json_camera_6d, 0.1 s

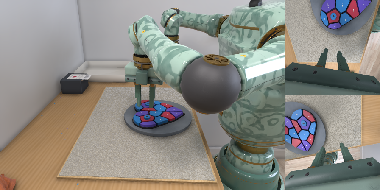R 121 -114 954, 1 91 42, 4 -42 91, 46. L 9 24 653, 1 91 42, 97 10 -24, 29. Base. Camera 454, -1 -91 -41
{"right": {"position": [0.121, -0.114, 0.954], "rotation": [-0.999, -0.012, 0.044, 0.045, -0.415, 0.909], "gripper": 0.046}, "left": {"position": [0.009, 0.024, 0.653], "rotation": [0.258, -0.407, 0.876, 0.966, 0.100, -0.238], "gripper": 0.029}, "base": [0.000, 0.000, 0.000]}

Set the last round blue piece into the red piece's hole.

{"done": true}
